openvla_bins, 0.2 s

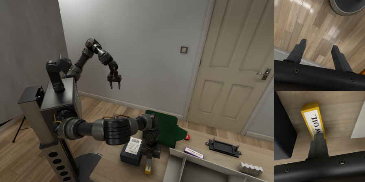R 73 430 846, -5 94 33, 97 12 -21, 0. L -188 -30 1270, 1 84 55, -99 -5 11, 60. Base. Camera 871, -1 -84 -55

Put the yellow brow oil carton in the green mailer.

128 122 125 128 128 128 93 128 128 128 128 128 128 138 128 128 128
